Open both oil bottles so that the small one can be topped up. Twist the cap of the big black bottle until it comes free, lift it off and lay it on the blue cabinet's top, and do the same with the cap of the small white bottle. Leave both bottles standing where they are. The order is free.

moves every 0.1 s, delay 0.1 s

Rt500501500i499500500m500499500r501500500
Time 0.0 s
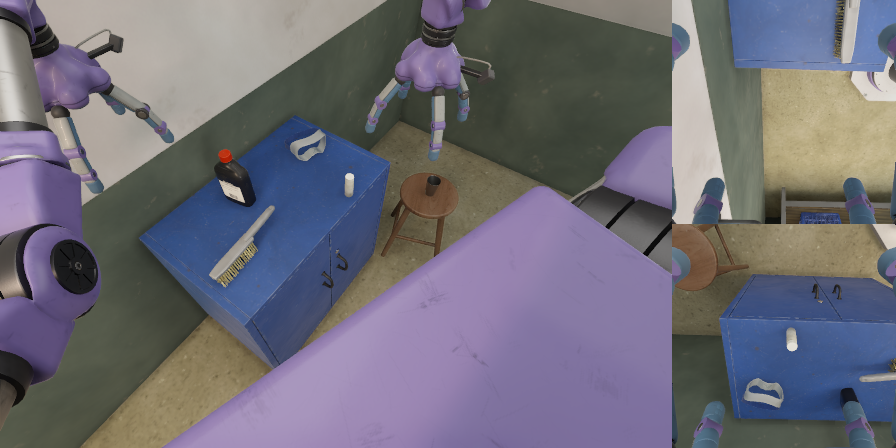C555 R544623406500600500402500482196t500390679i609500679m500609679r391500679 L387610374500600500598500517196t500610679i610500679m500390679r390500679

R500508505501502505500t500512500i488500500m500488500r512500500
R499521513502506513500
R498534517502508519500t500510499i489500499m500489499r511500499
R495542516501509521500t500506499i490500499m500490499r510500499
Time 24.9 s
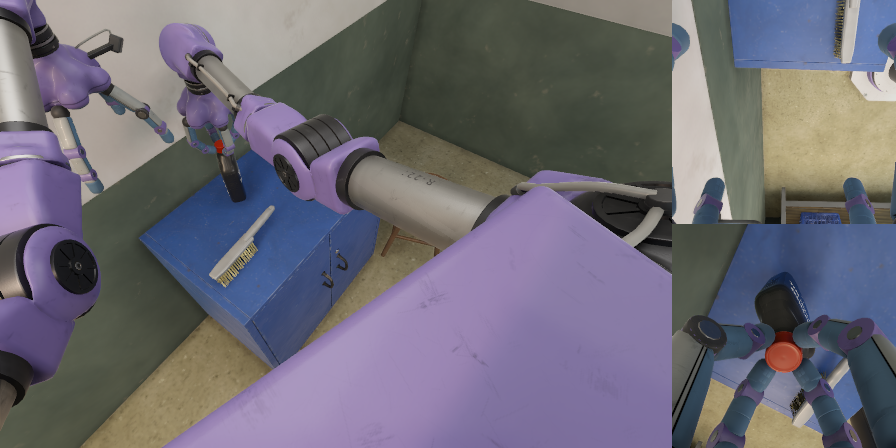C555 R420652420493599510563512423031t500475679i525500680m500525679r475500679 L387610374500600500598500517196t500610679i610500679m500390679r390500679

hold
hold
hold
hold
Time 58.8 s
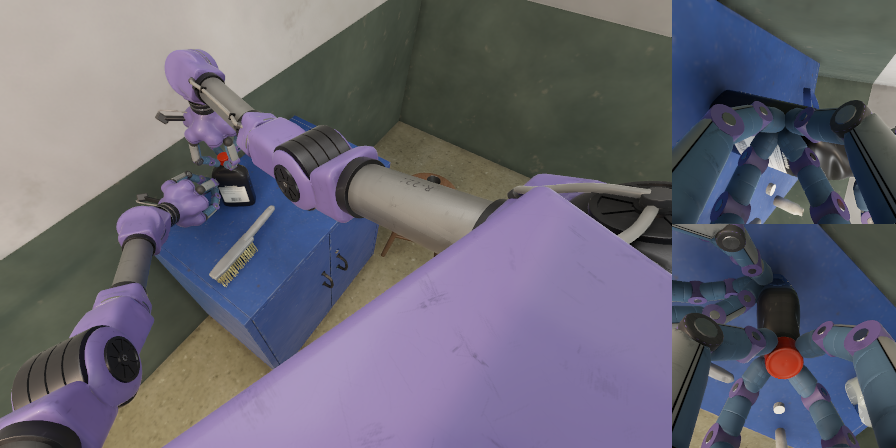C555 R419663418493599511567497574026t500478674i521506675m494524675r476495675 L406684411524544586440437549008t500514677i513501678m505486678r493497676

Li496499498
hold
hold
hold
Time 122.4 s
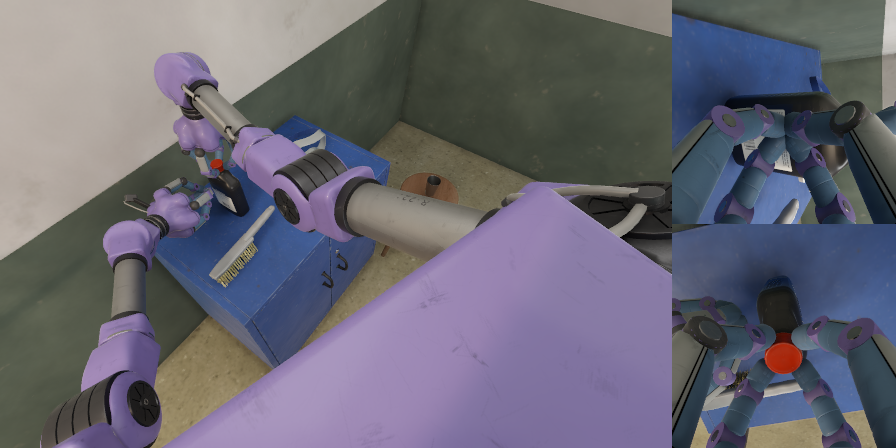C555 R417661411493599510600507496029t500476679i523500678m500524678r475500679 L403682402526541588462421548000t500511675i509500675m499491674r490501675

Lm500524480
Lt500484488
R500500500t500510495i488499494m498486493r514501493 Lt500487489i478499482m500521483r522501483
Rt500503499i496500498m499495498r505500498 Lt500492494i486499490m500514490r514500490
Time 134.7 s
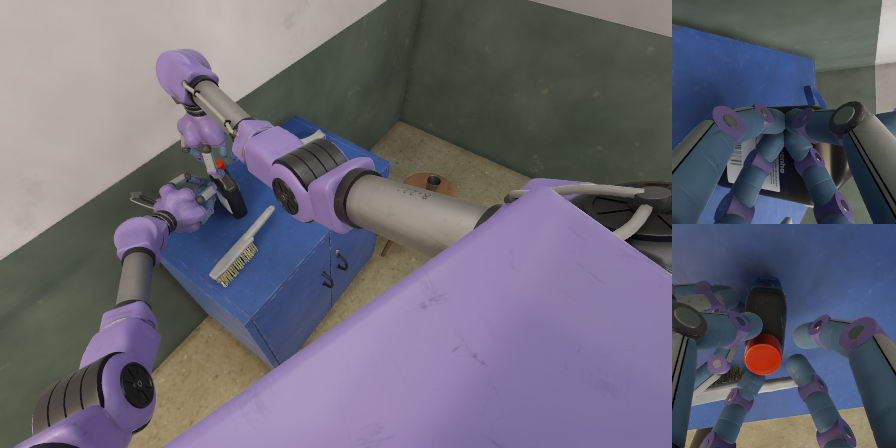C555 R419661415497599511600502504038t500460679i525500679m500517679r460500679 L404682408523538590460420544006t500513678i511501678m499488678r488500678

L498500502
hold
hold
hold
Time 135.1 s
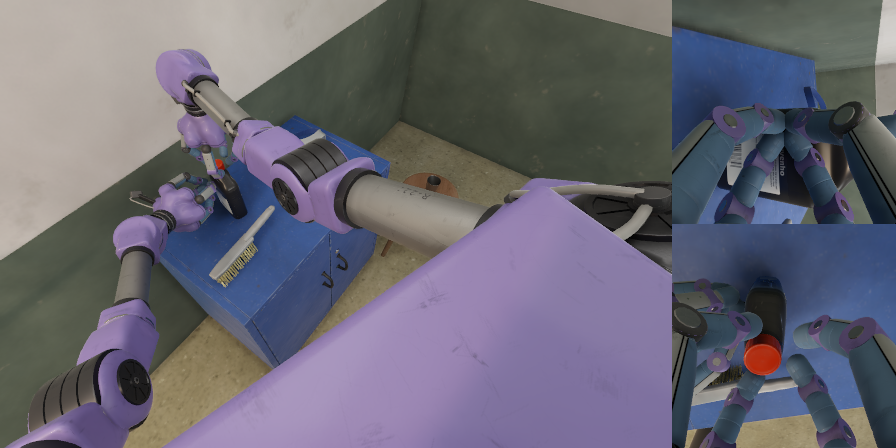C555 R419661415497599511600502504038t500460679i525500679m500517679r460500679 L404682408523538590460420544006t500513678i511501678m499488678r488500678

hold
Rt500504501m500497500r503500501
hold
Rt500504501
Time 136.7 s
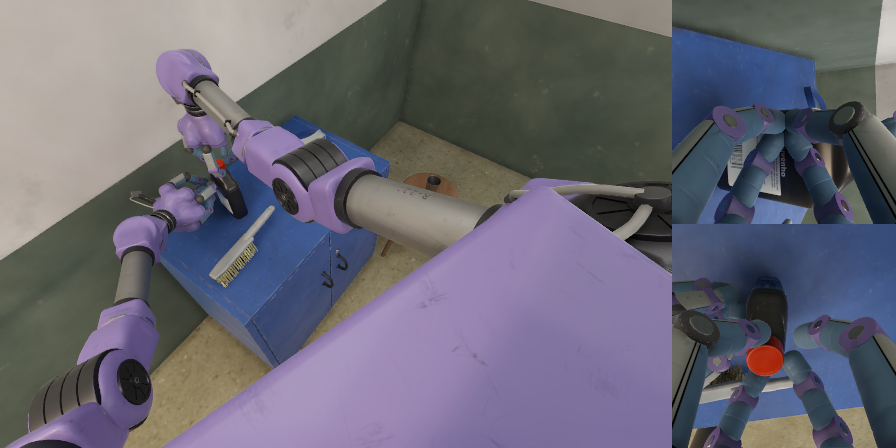C555 R420661415497599511600502504021t500470679i525500679m500511678r464502681 L404682408523538590460420544006t500513678i511501678m499488678r488500678

hold
hold
hold
hold
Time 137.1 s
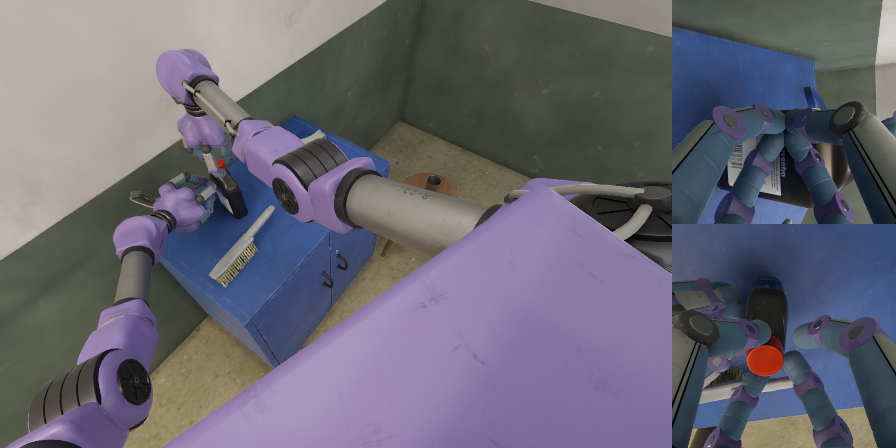C555 R420661415497599511600502504021t500470679i525500679m500511678r464502681 L404682408523538590460420544006t500513678i511501678m499488678r488500678

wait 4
R500502500501498500500
R500505501501496500500
R499506501500491500500
R499507501500488500500
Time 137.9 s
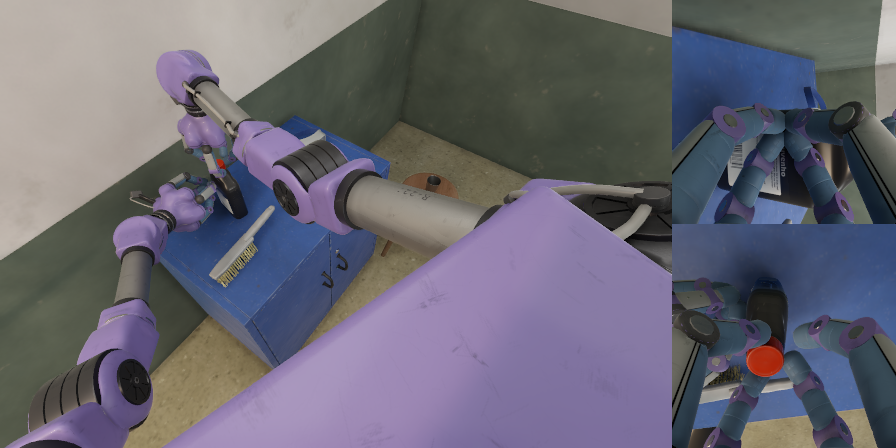C555 R419662415497599512600502508021t500470679i525500679m500510677r464502681 L404682408523538590460420544006t500513678i511501678m499488678r488500678

R500507501500486500500
R500507501501486500500 L500500500
R500507500501491500500t500500501m500497500
hold
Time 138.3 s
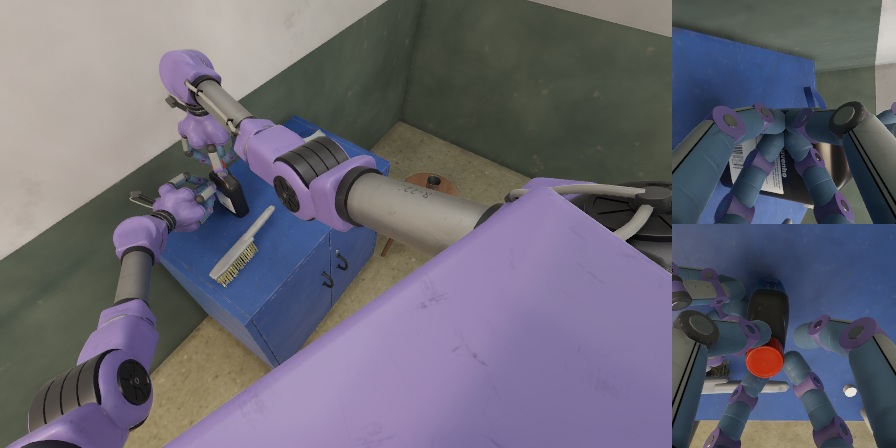C555 R418662416494599511596503527021t500470679i525500679m500510677r464501681 L404682408523538590460420544006t500513678i511501678m499488678r489500678

hold
Rm500495498r503499499
Rt500502499m499494497
Rt500503498m497494497
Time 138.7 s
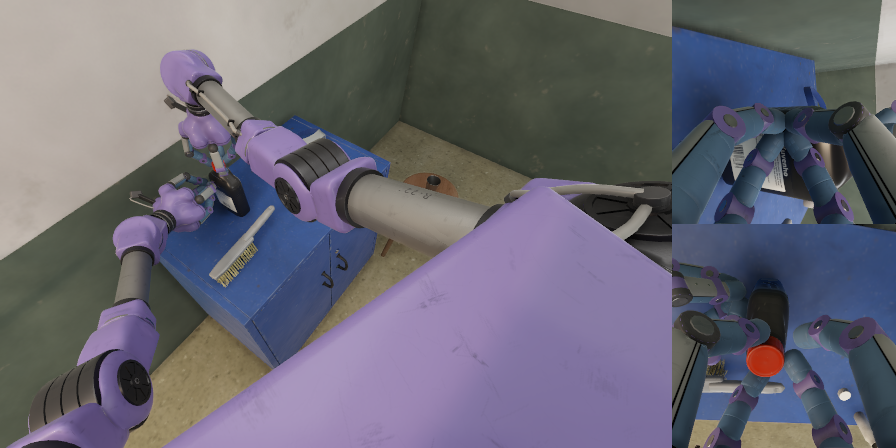C555 R419662416494599512596503527021t500469680i525500679m501510678r465502680 L403682408523538590460420544006t500513678i511501678m499488678r489500678

R500507498499498500500t500505497m496488492r503499500 L500500501
R500508498499496500500t500506496m495486491 L500500502
R500509498500496500500t500507496m494485490 L501500502
R499510498500495499500t500509496m494486491 L501500502
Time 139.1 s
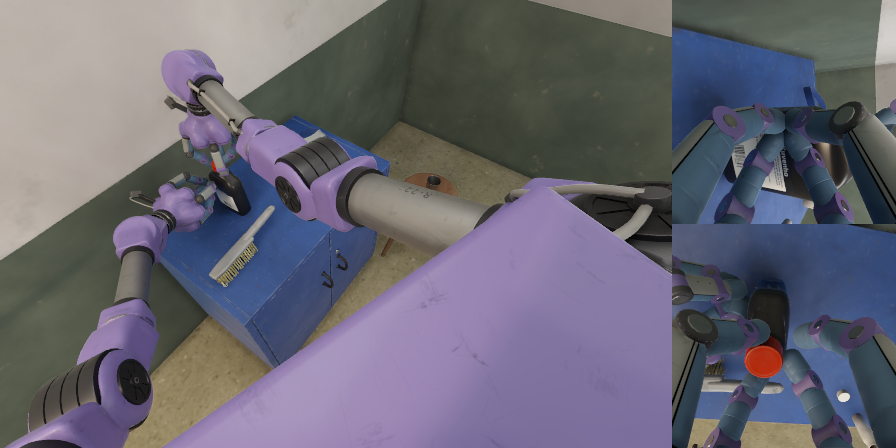C555 R419662416493599511595503530019t500469679i525500679m501507676r464501680 L404682409523538590460420544006t500513678i511501678m499488678r489500678

R499511498500495499500t500510497m494487492 L502501503
R499512498500495500500t500512497
R500512497500496500500 L502500503
L501500502
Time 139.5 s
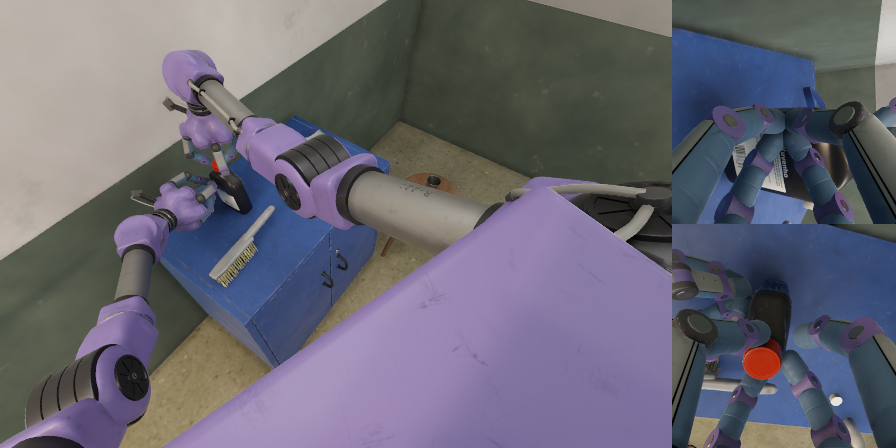C555 R418662417492599511593503537018t500470679i525500679m499507676r463501681 L404682409523538590460419544006t500513678i511501678m500488678r489500677

hold
hold
hold
hold
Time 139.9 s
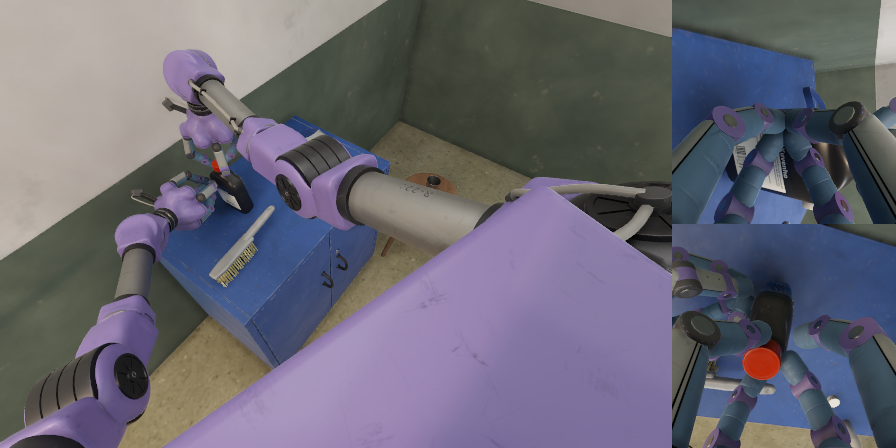C555 R418662417492599511593503538017t500471679i525500679m499507676r463501681 L404682410523537590460419544006t500513678i511501678m500488678r489500677

R500513497
hold
hold
hold
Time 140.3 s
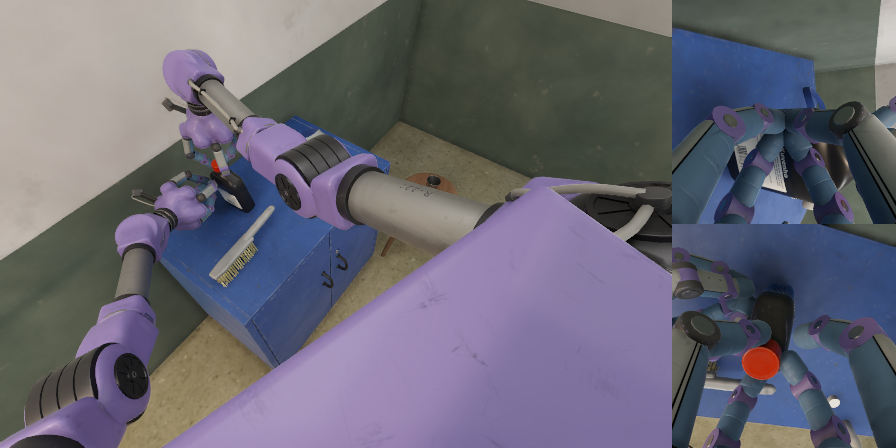C555 R418662416492599511593503538017t500470679i525500679m498507676r463501681 L404682410523537590460419544006t500513678i511501678m500488678r489500678

hold
hold
hold
hold
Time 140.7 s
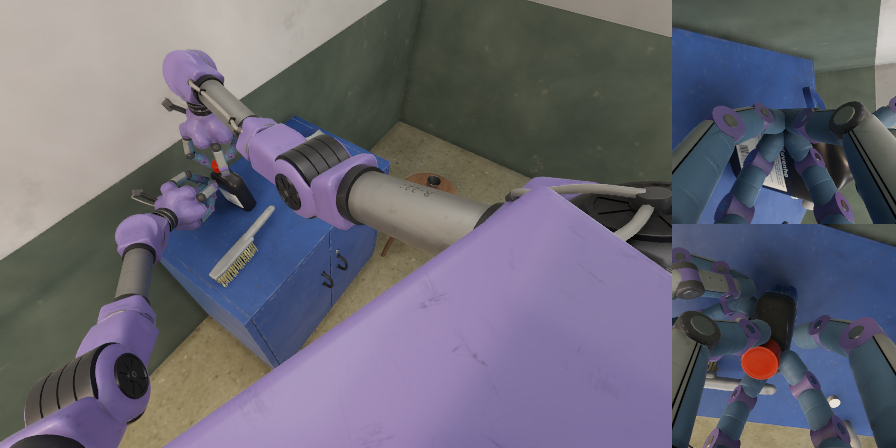C555 R418662416492599510593503538017t500470680i525500679m498506675r463501681 L404682410523537590460419544006t500513678i511501678m499488678r488500678

hold
hold
hold
hold
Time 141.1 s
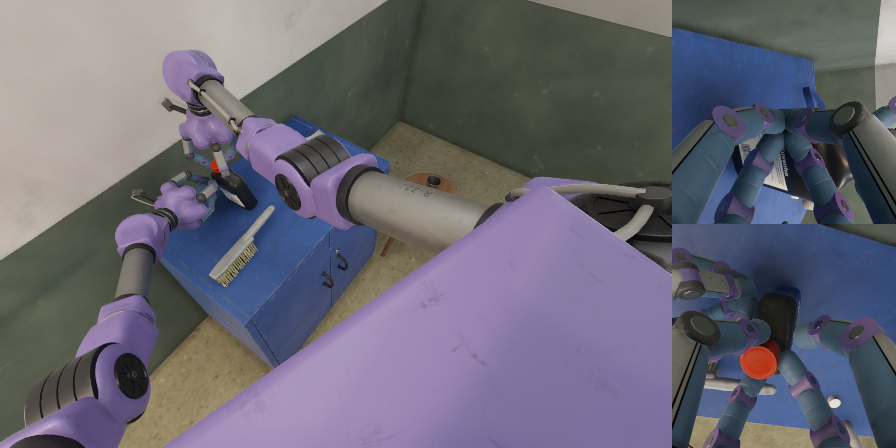C555 R418662416492599510593503538017t500469680i525500679m498505675r462501681 L404682410523537590460419544006t500513678i511501678m499488678r488500678

hold
hold
R501512498
R501511498 L499501500
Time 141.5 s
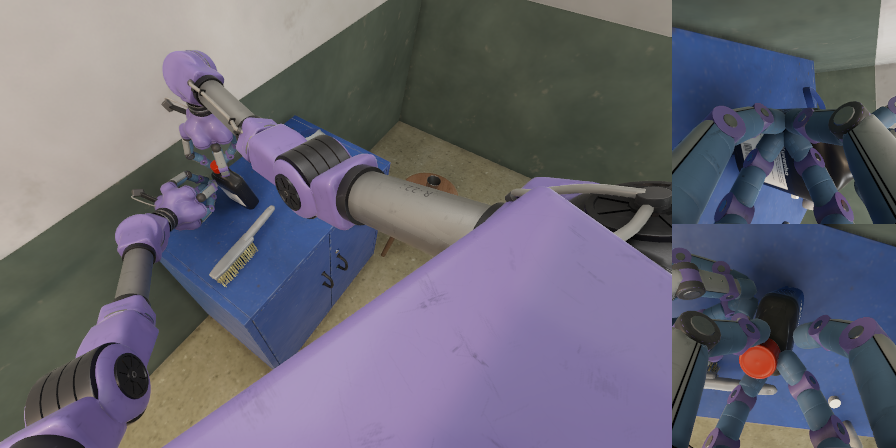C555 R418662416492599510593503538016t500469680i525500679m498505674r462500681 L404682410523538590460419544006t500513678i511501678m499488678r488500678

R501507498 L498501497
R502503499 L496501493
R501500499 L496501492
R500497499 L496500493
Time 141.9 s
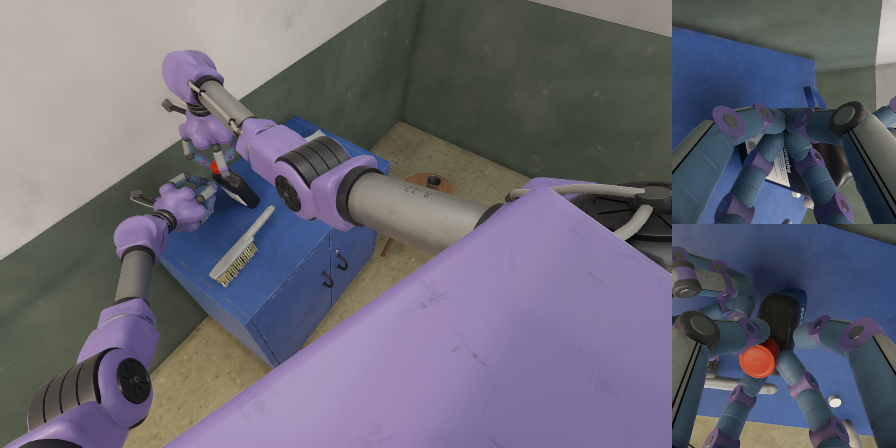C555 R419662416493599510593503538017t500469680i525500679m497505675r462500682 L403682408523538590460420544006t500513678i511501678m499488678r488500678

R499496499
R499496500
Rt500502498m506499500r506500498
Rt500502497m509498500r505500499
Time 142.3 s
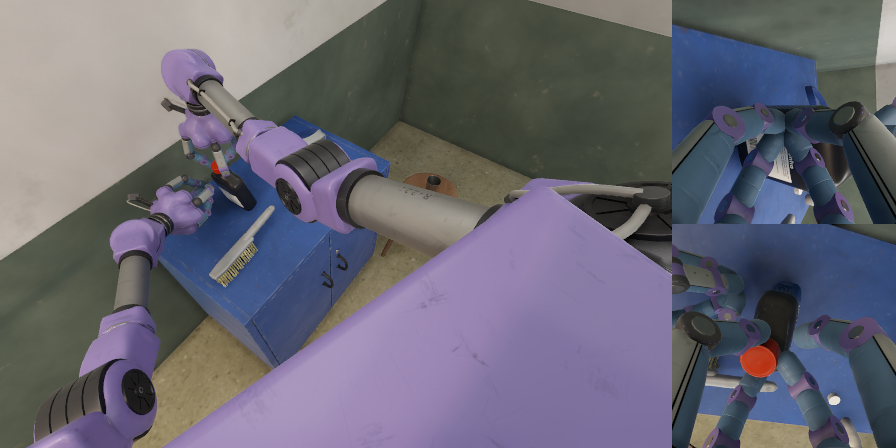C555 R419661415493599511593502538017t500470680i525500679m497507676r461501682 L403682406523538590460420544006t500513678i511501678m499488678r488500678

Rt500503495m511496498
Rt500505495m508494497
Rt500506496m500496498
Rt500507498m494500500
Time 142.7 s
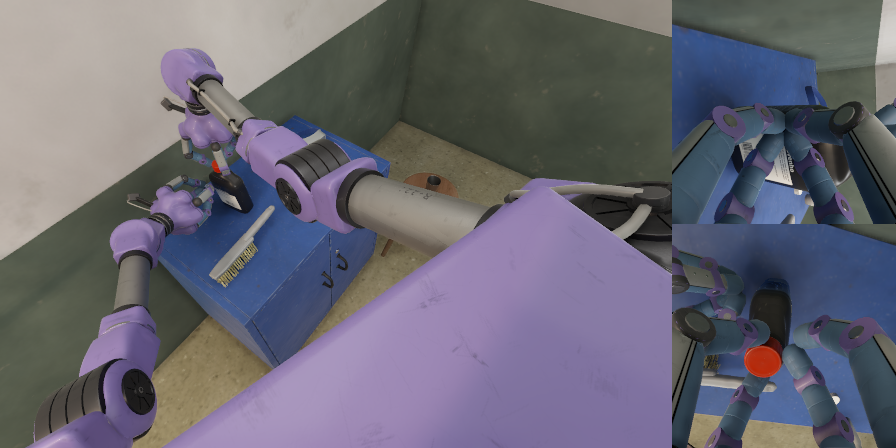C555 R419661415493599511593502538015t500469677i525500679m508504675r463503682 L403682406523538590460420544006t500513678i511501678m499488678r488500678

hold
R500497500t500500503m491503501
Rt500499504m489503500
Rt500498504m489503499r505499499
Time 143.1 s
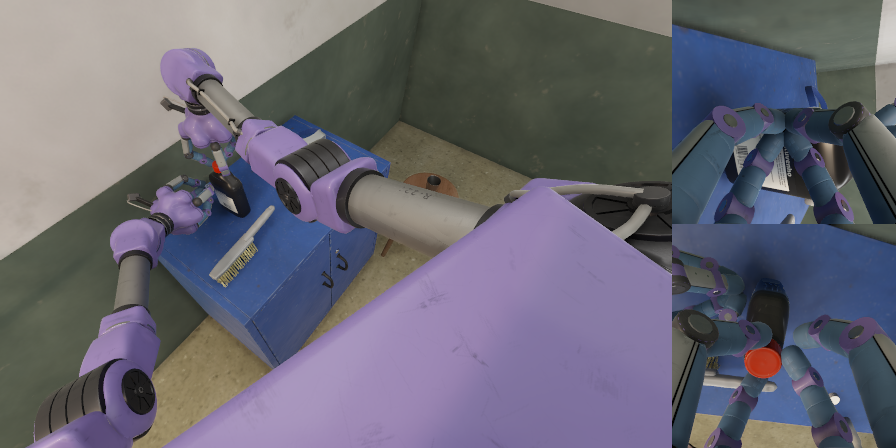C555 R418661415493599511593502538016t500470679i525500679m503506676r460502683 L403682406523538590460420544006t500513678i511501678m499488678r488500678

Rt500499502m489501499
Rt500500499m490498498r506500499
Rt500501498m492494497r507500498
hold
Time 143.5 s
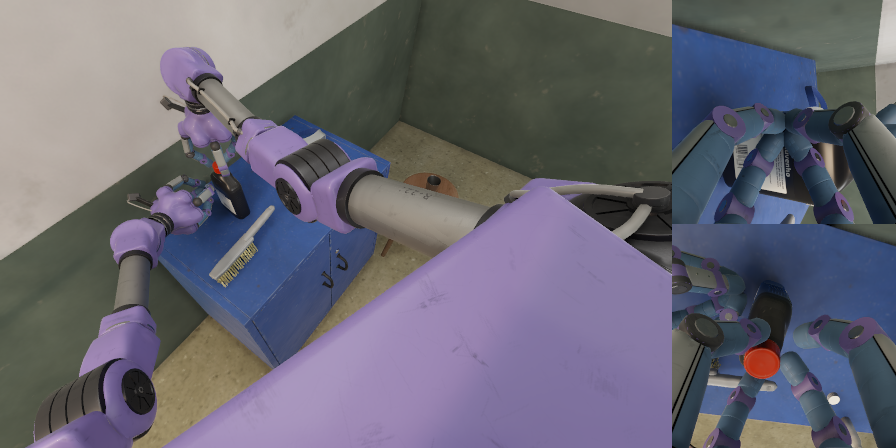C555 R418661415493599511593503538020t500470681i525500679m497509677r457501684 L403682406523538590460420544006t500513678i511501678m499488678r488500678

hold
hold
hold
hold
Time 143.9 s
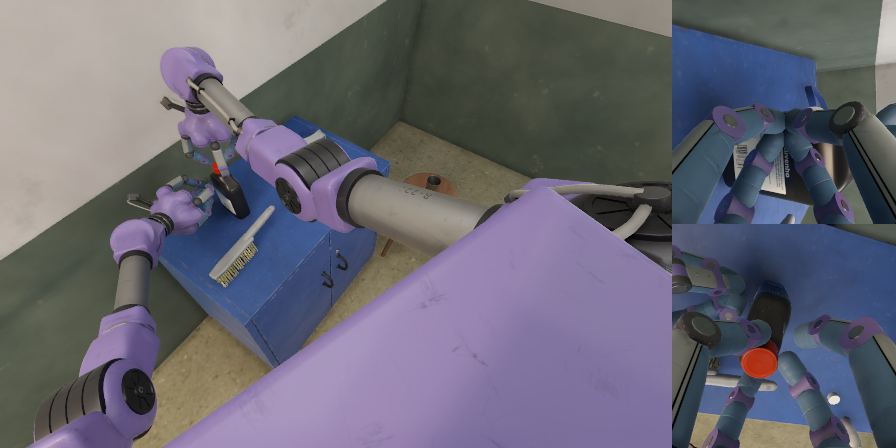C555 R418661415493599510593503538017t500470680i525500679m497507676r456500684 L403682406523538590460420544006t500513678i511501678m499488678r488500678

hold
hold
Rm502499500r504501499
Rm500501500r501500500
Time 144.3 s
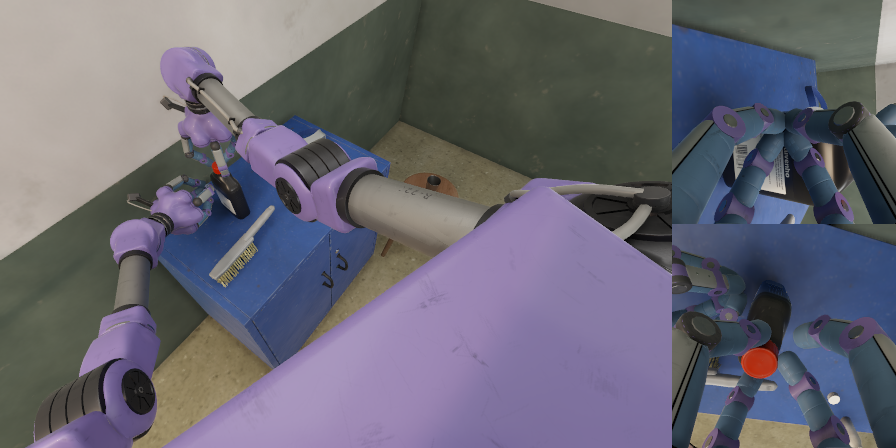C555 R418661415493599510593503538017t500470680i525500679m497507676r456500684 L403682406523538590460420544006t500513678i511501678m499488678r488500678

Rt500498500i502500500m499502500r498500500
Rt500495500i505500500m498504499r495500499
Rt500490500i511500500m499518501r493500498
Rt500480499i521500500m500540501r487499496
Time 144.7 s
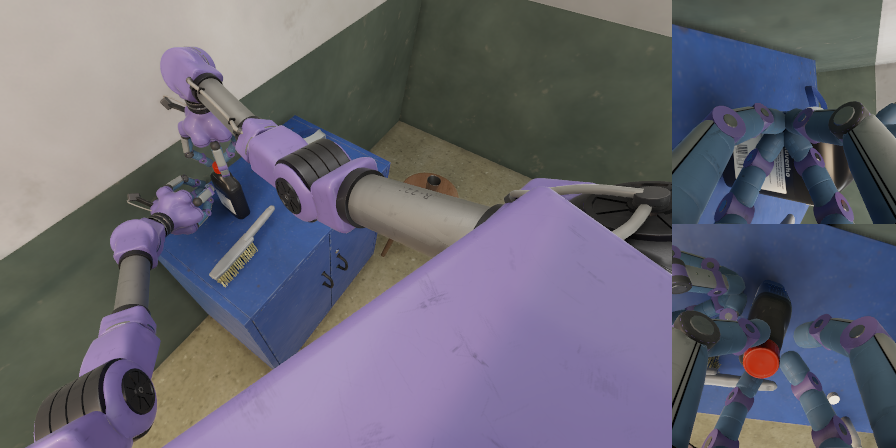C555 R418661415493599511593503538024t500467680i528500679m498511676r454501684 L403682406523538590460420544006t500513678i511501678m499488678r488500678

Rt500484499i520500500m501540501r493499496
Rt500491499m502526501r499500497
Ri507500500r503500499
Rm501502501r503500499
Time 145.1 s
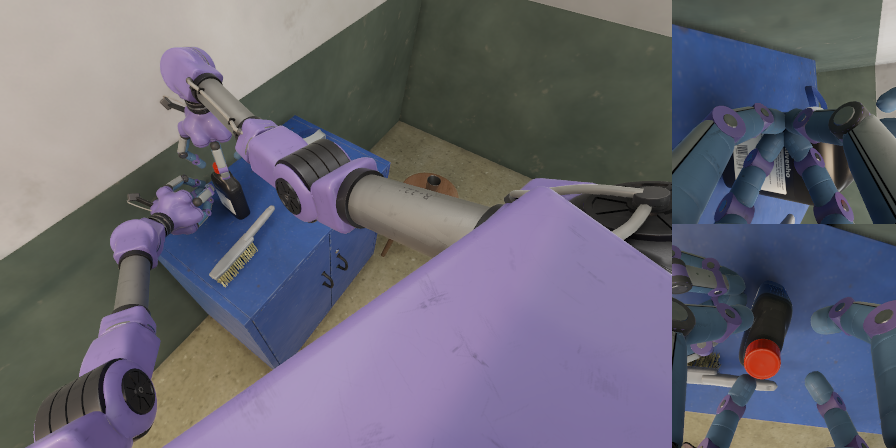C555 R418661415493599511593503538080t500450679i548500679m499549678r447500679 L403682406523538590460420544006t500513678i511501678m499488678r488500678

R500497498r503500500 L500499497501502502500
R499491493 L501498491502506506500
R498483490r501500500 L502498486503508509500
R498474489 L503497485504509510500
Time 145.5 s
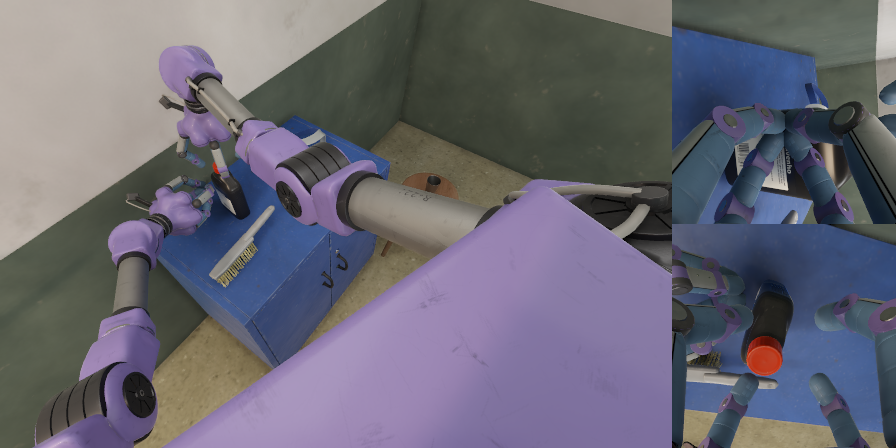C555 R418659414493599511593503538081t500450679i550500679m500550678r450500679 L403682404525537589465418544006t500513678i511501678m499488678r488500678

R502474491502496502500 L503497485504509510500
R506480494505489506500 L502497486504508509500
R511487496507484508500 L502498487503507509500
R513488497509482510500 L503498486503508509500
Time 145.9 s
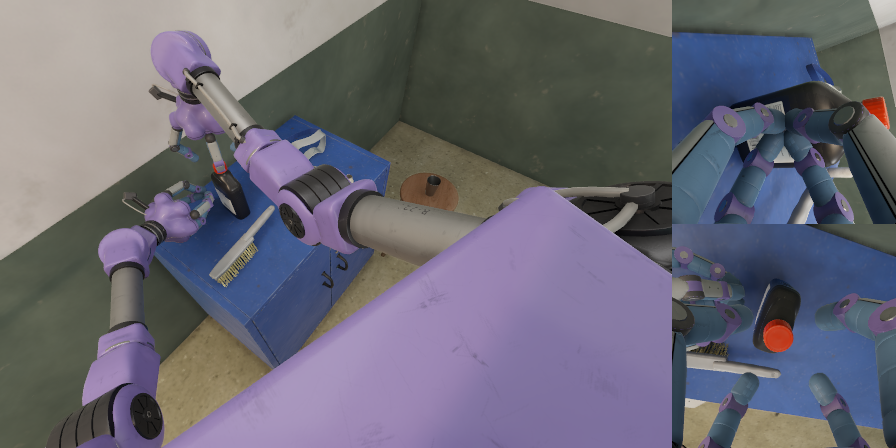C555 R419648411486598515588506547080t500450679i550500679m500550678r450500679 L404681398531536588485411542006t500513678i511501678m499488678r488500678

R514487497510480511500 L503497486504509510500
R514487497510479511500 L503498485504509510500
R514487498510479511500 L503497486504509510500
R514487497510480511500 L502498485504509510500
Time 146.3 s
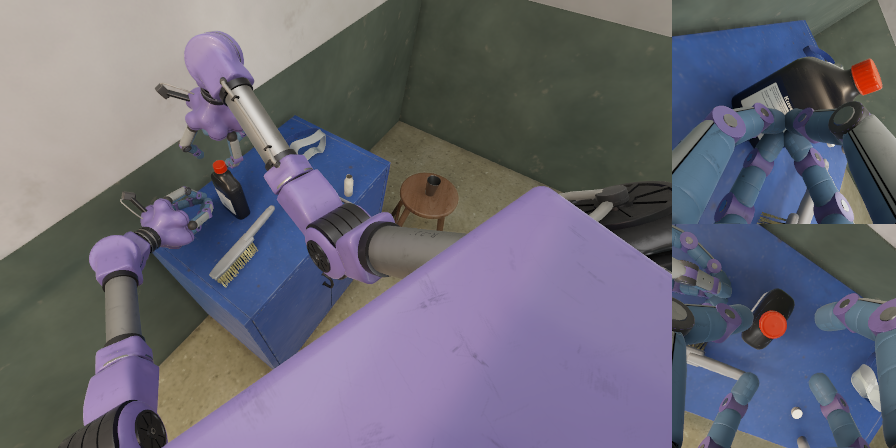C555 R424642409465591522569509572080t500450679i550500679m500550678r450500679 L406680391536537586503408538006t500513678i511501678m499488678r488500678

R514486497510480512500 L502497487503508509500
R514487498510480512500 L501499492502505505500
R514487498510479511500
R513487498510479511500 L500500500
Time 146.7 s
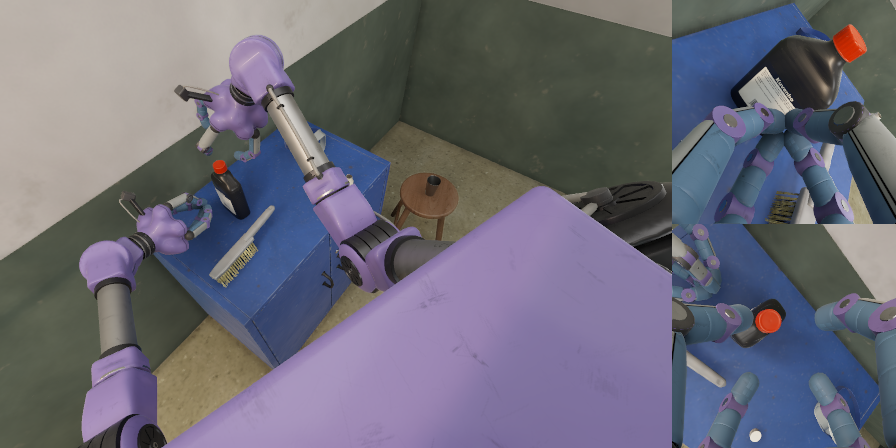C555 R430636408444580522544506590080t500450679i550500679m500550678r450500679 L406679387540537584516407534006t500513678i511501678m499488678r488500678

R512488499508481511500
R508492500505489507500
R503498500
hold
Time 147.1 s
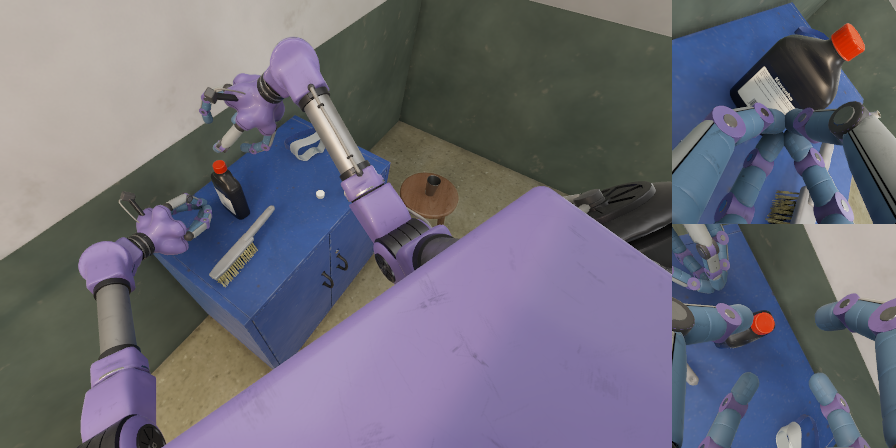C555 R433631407431571517523499597080t500450679i550500679m500550678r450500679 L406679387540537584516407534006t500513678i511501678m499488678r488500678

hold
L500500500
hold
hold
R500502501
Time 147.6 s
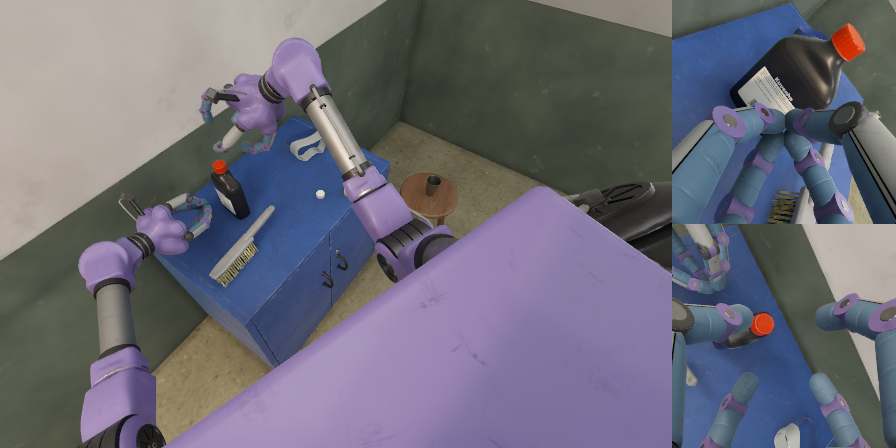C555 R433632407431571517523500597080t500450679i550500679m500550678r450500679 L406679387540537584516407534006t500513678i511501678m499488678r488500678

hold
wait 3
Ri501500500
Rt500491503i514500503m500508503r487500503
Rt500475505i545500503m500528505r455500503
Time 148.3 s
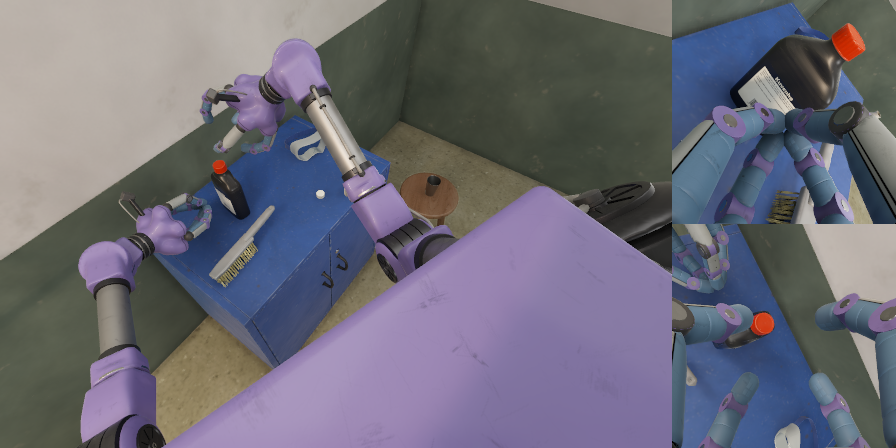C555 R433632407431571517524500597084t500448679i553500680m500551679r448500680 L406679387540537584516407534006t500513678i511501678m499488678r488500678

Rt500456503i569500495m500543503r431500495
Rt500451498i571500482m500550498r429500483
Rt500468496i547500481m500535495r453500481
Rt500483496i522500487r478500488
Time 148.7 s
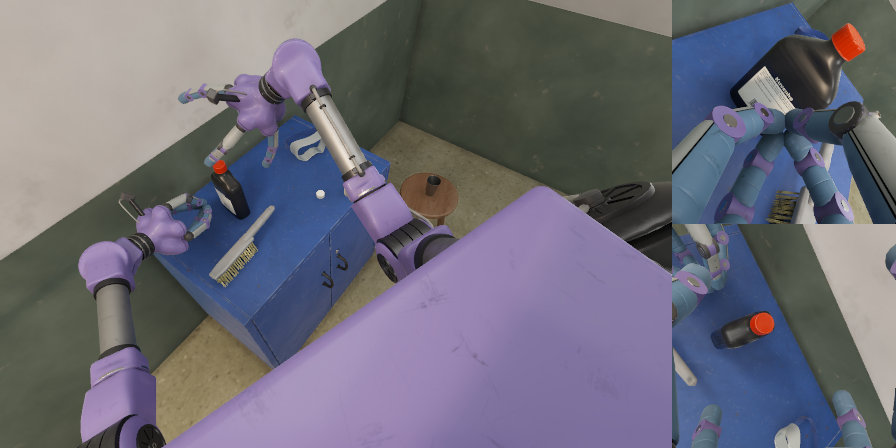C555 R433632407431571517524500597179t500400682i624500673m500598682r376500673 L406679387540537584516407534006t500513678i511501678m499488678r488500678

Rt500493498i515500489r484500488
Ri511500491r489500491
Rt500500499
Rr495500496
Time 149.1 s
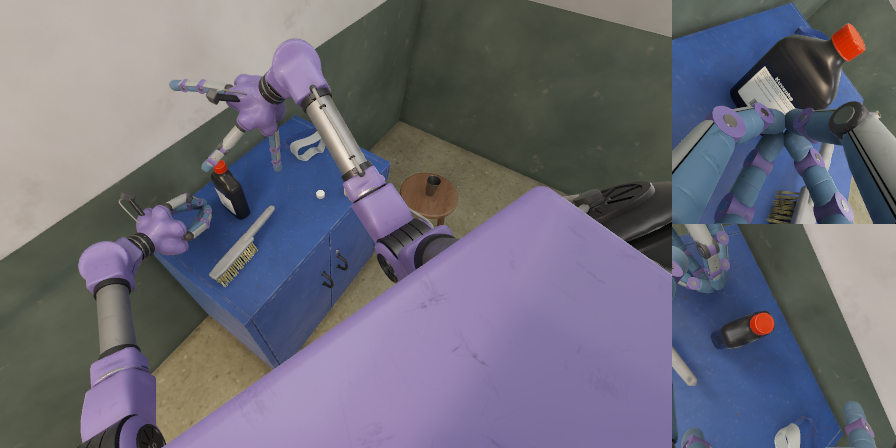C555 R433632407431571517524500597196t500389679i645500658m500609679r358500661 L406679387540537584516407534006t500513678i511501678m499488678r488500678

Rt500501500
Rr497500497
hold
hold
